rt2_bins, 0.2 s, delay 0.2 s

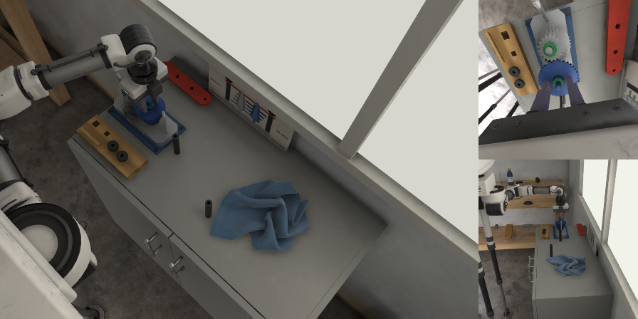R 638 247 126, -1 1 -100, 100 2 -1, 31. Base. Camera 292 -294 1081, 37 25 -90, 67 -73 7

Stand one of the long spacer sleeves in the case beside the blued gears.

0 127 125 140 128 128 128 183 128 128 128
